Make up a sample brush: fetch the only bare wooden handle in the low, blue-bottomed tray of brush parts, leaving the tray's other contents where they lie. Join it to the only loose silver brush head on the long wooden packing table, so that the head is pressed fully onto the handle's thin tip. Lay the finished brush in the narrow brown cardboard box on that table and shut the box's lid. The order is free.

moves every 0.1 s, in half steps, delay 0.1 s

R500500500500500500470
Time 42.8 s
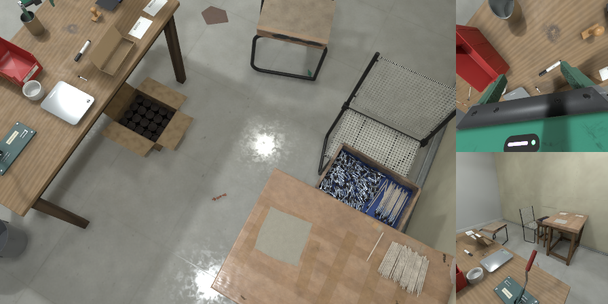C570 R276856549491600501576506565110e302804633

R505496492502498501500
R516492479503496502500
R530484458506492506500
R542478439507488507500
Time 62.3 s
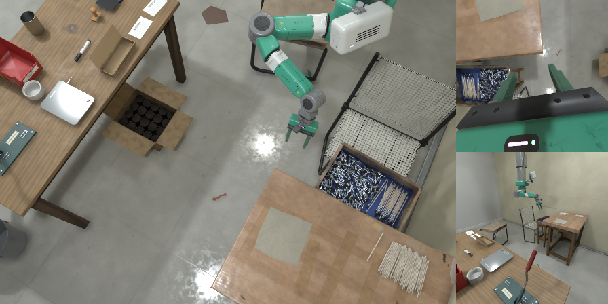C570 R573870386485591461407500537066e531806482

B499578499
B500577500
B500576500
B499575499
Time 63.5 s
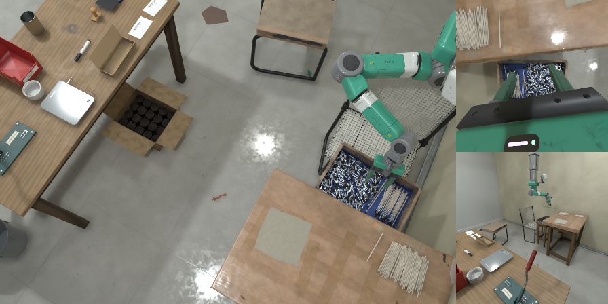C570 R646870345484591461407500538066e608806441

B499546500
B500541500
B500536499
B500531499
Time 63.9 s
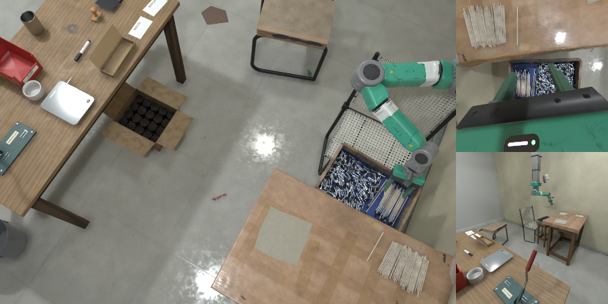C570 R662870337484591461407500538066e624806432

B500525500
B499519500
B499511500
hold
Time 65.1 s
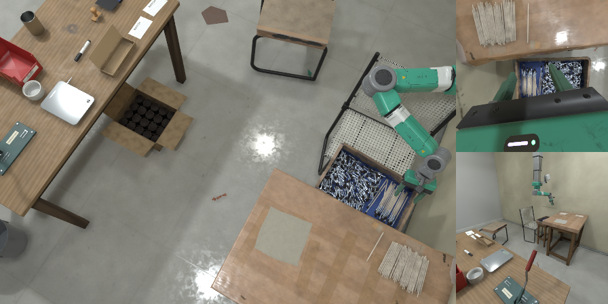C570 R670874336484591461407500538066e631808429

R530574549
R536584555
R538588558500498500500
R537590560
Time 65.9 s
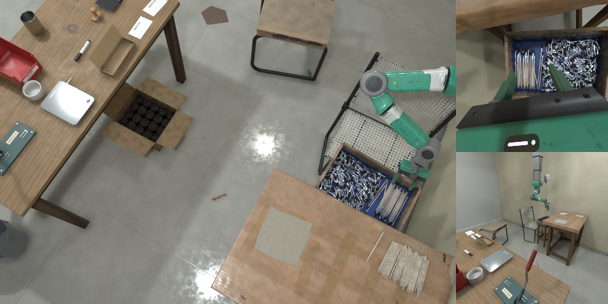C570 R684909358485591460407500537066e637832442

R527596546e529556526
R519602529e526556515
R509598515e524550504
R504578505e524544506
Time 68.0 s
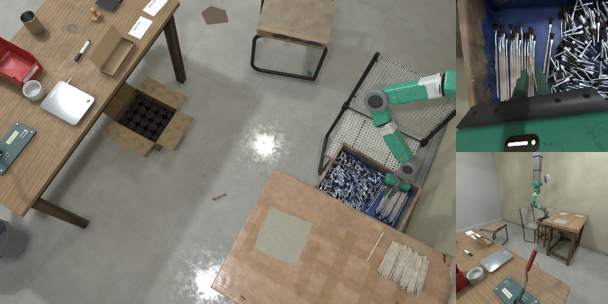C570 R686959354485591461407500536016e654863439

R498528499e512514493
R500522500e509510497
R500514500
hold
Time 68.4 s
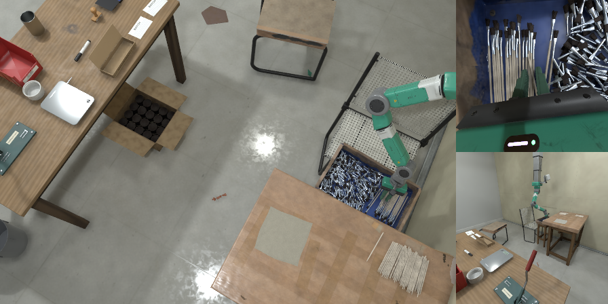C570 R686964353485591461407500536016e656865438

hold
R500500500500500500484
hold
hold
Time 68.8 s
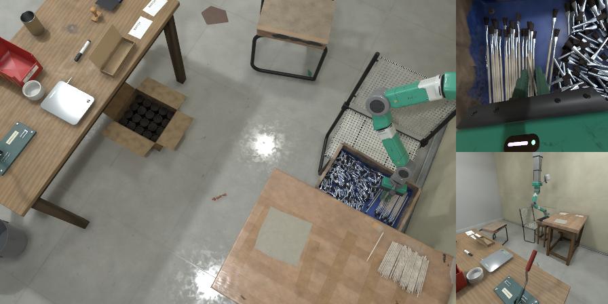C570 R686965353485591460407500536004e656865438

hold
hold
hold
R500484500
R500464500
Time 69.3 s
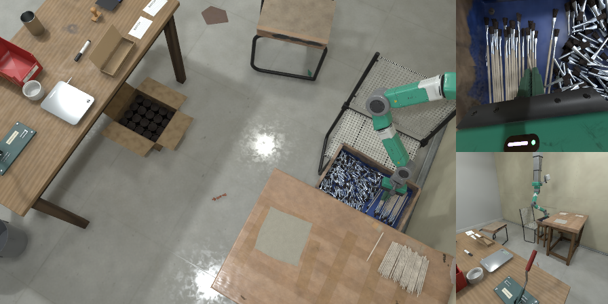C570 R686965353485591461407500536004e655864438

R499442502
R499426502e475468512
R498410499e474464514
R499398497e471458512
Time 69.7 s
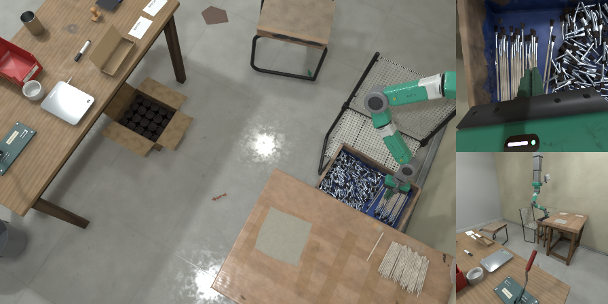C570 R686952353485591460407500536004e650858441

R499390497e470454509
R500390500e471454507
R500390500e473454504
R499390497e473454501
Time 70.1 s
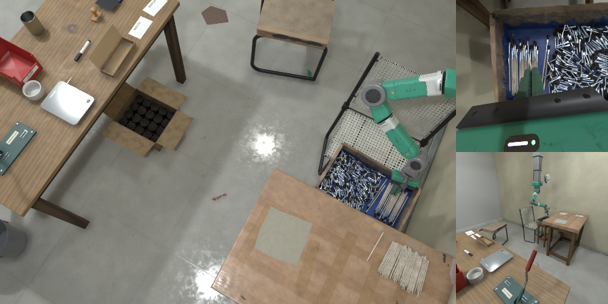C570 R686930353485591460407500536004e644848443

R496388495e475452498
R494390491e477454492
R485392483502502501500e477456485
R477398473502506501500e476458477
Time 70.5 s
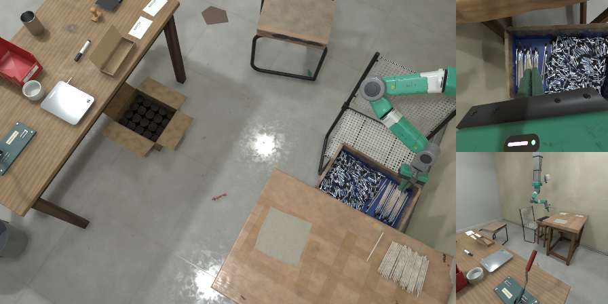C570 R685907352485591461407500536004e640839441

R467402462501508498500e481460471
R460408452501510498500
R452416445503510499500
R448420440503512499500
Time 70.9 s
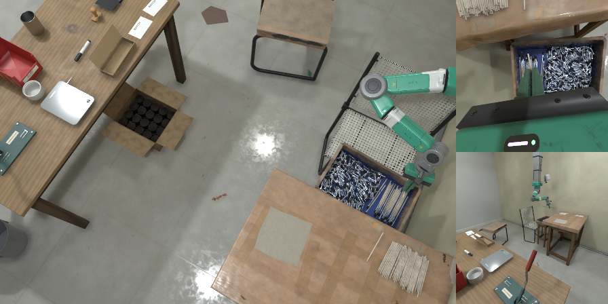C570 R678888345483591463409500542004e636831434

R449426443503512499500
R456434450500510500500
R466450464500508500500
R478468476500506500500
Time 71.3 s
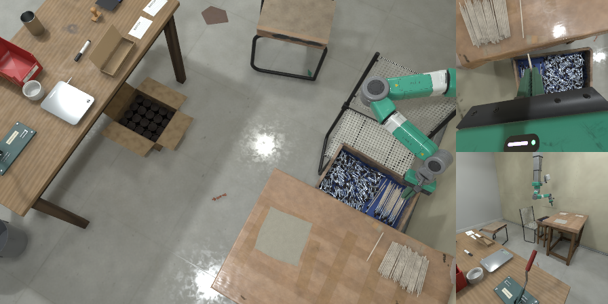C570 R669873334481592465412500548004e633823426

R489486488
hold
R500500500
hold
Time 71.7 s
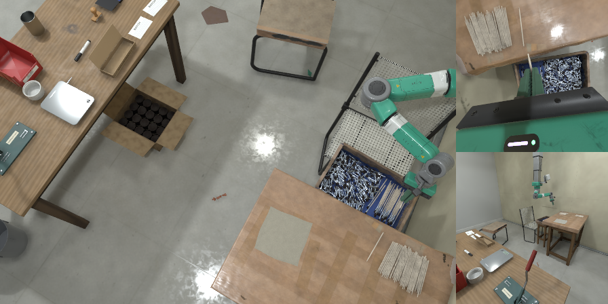C570 R667870332480592466413500550004e633822425

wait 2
B500498500
B500495500
B500491500
B501487500
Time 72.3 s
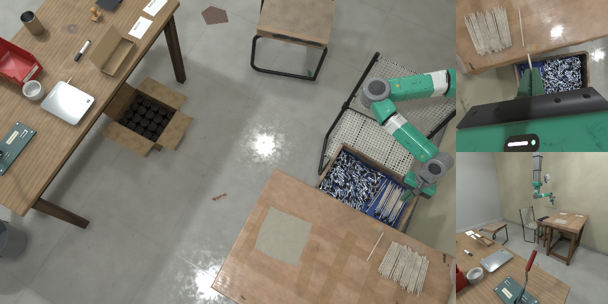C570 R666870332480592466413500550004e631822426

B501483500
B500480500
B500477500
B500473500
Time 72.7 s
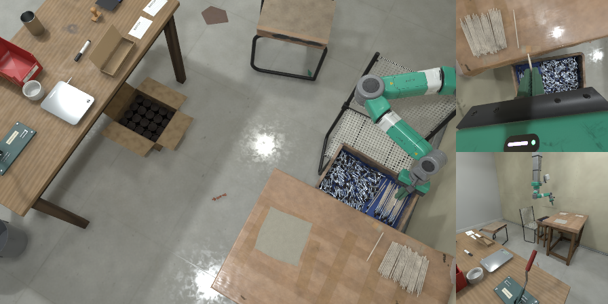C570 R659870336480592466413500550004e624822430

B500469500
B501466500
B501463500
B500460500
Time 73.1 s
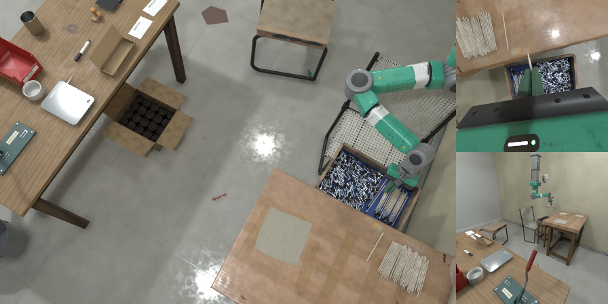C570 R648870342480592466413500550004e612822436

B500456500
B501453500
B501450500
B500448500
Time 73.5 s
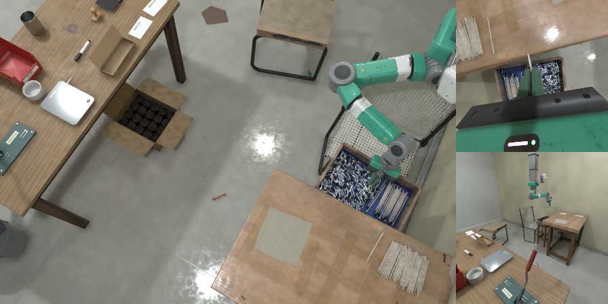C570 R632870351480592466413500550004e596822446

B500445500
B501442500
B501439500
B501436500
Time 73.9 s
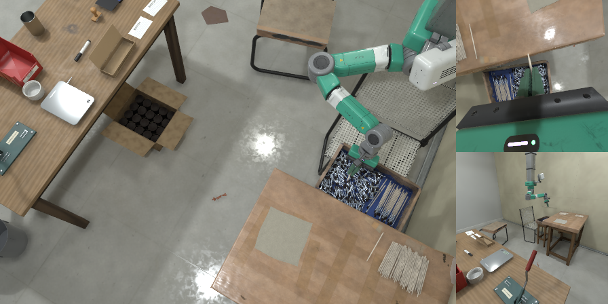C570 R611870362480592466413500550004e575822457

B501435500
B501433500
B501431500
B501429500
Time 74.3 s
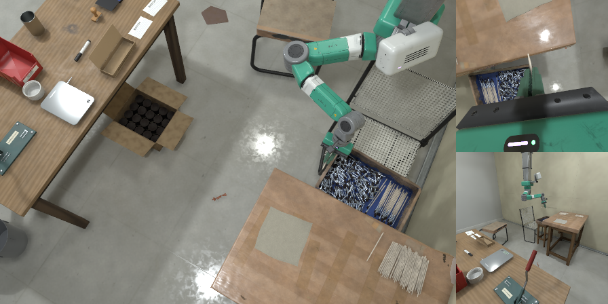C570 R587870375480592466413500550004e550822470

B501427500
B501425500
B501424500
B501423500
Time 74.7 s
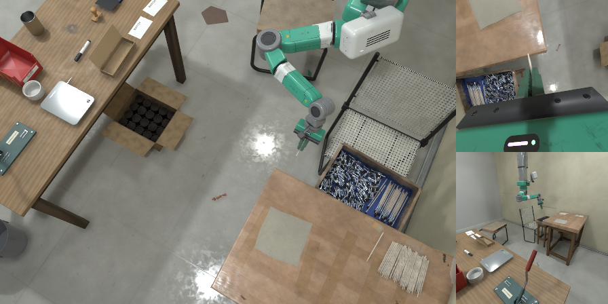C570 R560870390480592466413500550004e523822485

B501422500
B501421500
B501421500
B501419500
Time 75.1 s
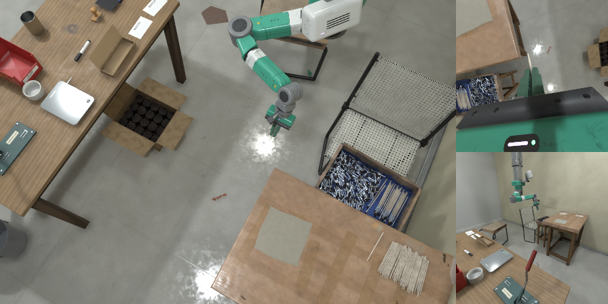C570 R532870405480592466413500550004e495822501

B500419500
B500420500
B501420500
B502420500
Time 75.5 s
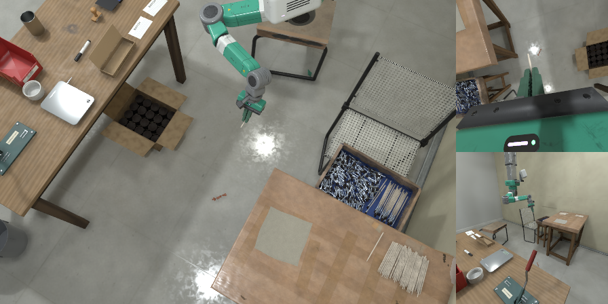C570 R503870422480592466413500550004e466822517

B501420500
B501421500
B501422500
B501422500
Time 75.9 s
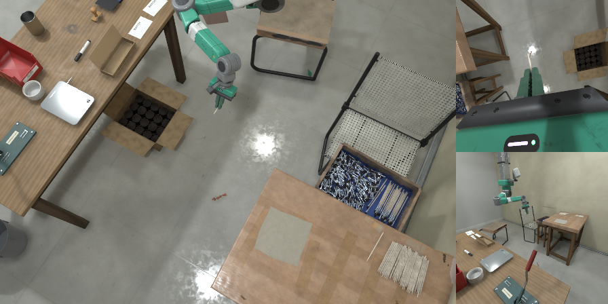C570 R474870438480592466413500550004e437822533

B501423500
B501424500
B501426500
B501428500
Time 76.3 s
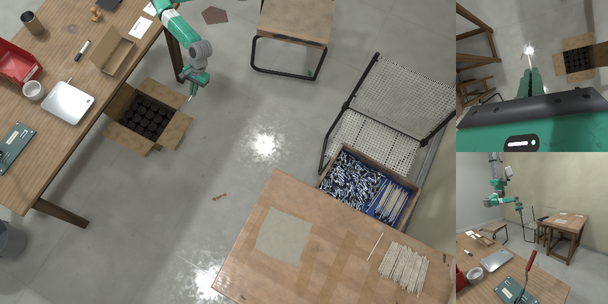C570 R446870453480592466413500550004e409822549

B501430500
B500431500
B500433500
B501436500
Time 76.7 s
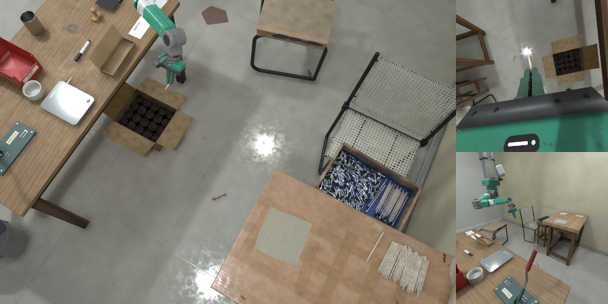C570 R420870467480592466413500550004e384822563

B501438500
B501440500
B501442500
B501445500
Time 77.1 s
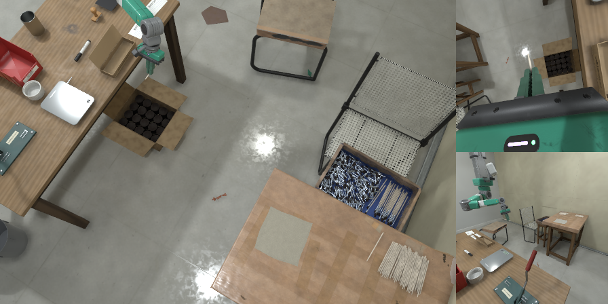C570 R398870480480592466413500550004e362822574

B500448500
B500451500
B501454500
B501457500
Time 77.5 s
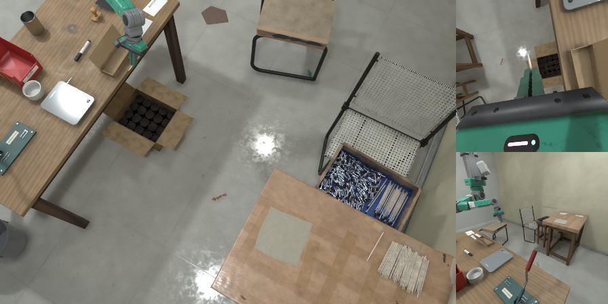C570 R380870490480592466413500550004e344822584

B500460500
B500464500
B501467500
B501470500
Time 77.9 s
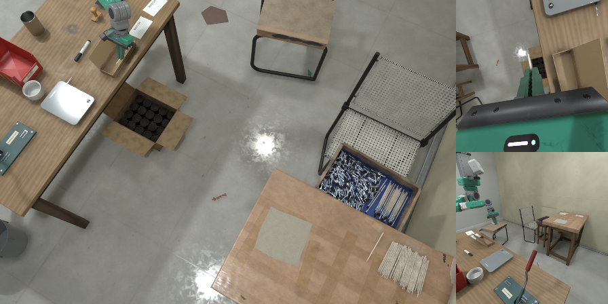C570 R365870498480592466413500550004e330822592

B500473500
B500478500
B500482500
B500485500
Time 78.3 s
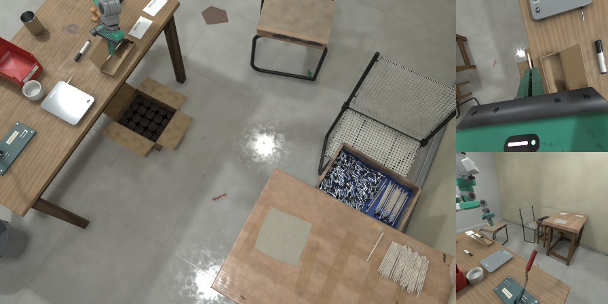C570 R356870503480592466413500550004e322822597

B500488500
B500492500
hold
hold
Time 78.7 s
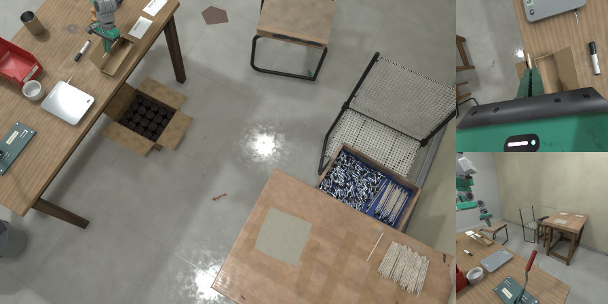C570 R352870505480592466413500550004e319822599

hold
hold
hold
R479502503
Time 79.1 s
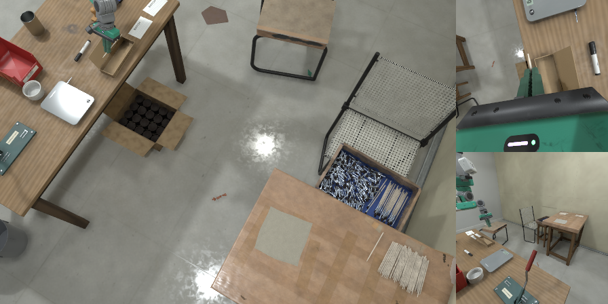C570 R353870505480592466413500550004e319822598

R455504507
R427508512501500498500
R410510513501500498500
R396512516503500499500
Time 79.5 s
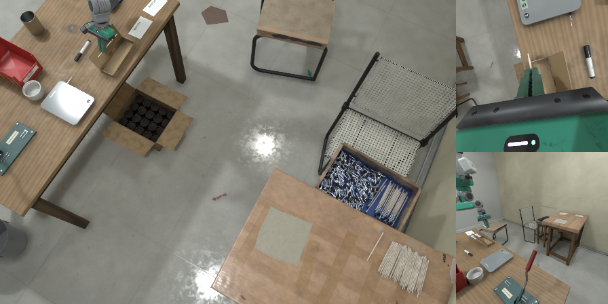C570 R342872506481592467413500550004e319821607

R392512515503500499500
R392510515
R392512515
R395524515503500499500
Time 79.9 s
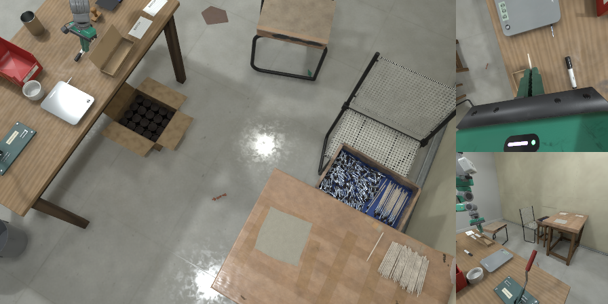C570 R320874509482593468413500550004e320821615

R407542511
R427566505
R451590502
R473604497
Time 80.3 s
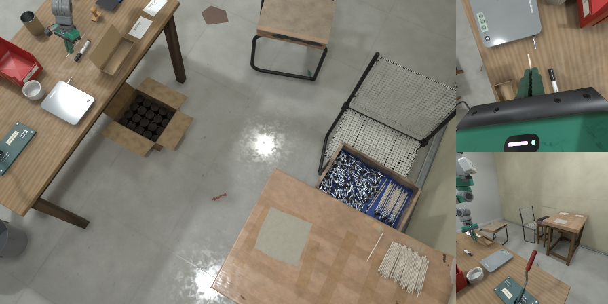C570 R303884511483594470413500550004e321826615

R490606493
R498600492
R502588494
R501568496
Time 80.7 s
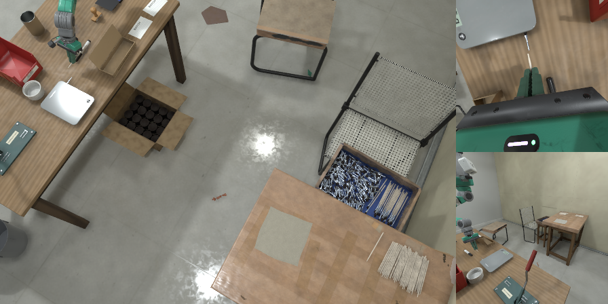C570 R300905510483594469413500550004e324836612

R503548499
R503524499e502506497
hold
hold
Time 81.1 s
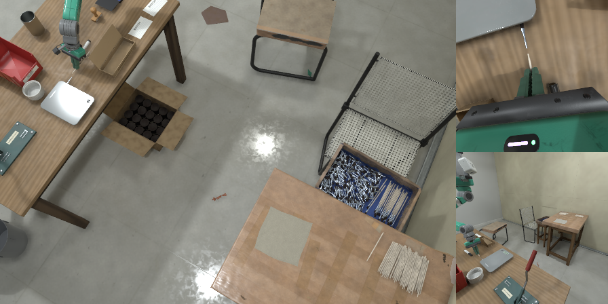C570 R300913510482593469413500550004e325839611

R500500500
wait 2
R497508493
R495514490
R496516488
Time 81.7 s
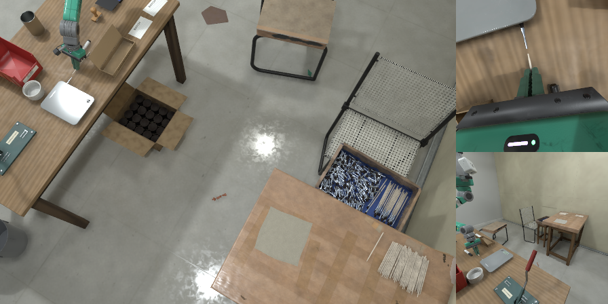C570 R299915509482594469413500550004e325839609

R495514492
R496510495
hold
hold
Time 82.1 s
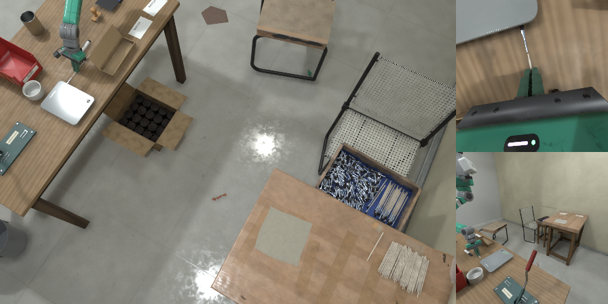C570 R299917507482594469413500550004e325840608

hold
hold
hold
R501502498
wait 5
R501502498500502500500
hold
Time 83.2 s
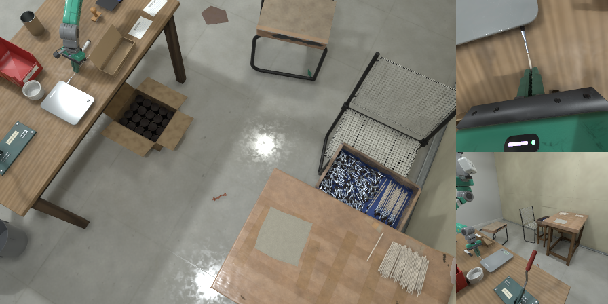C570 R299917507482594469413500550004e325840608

hold
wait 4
R499502494
R497502491
R495502490
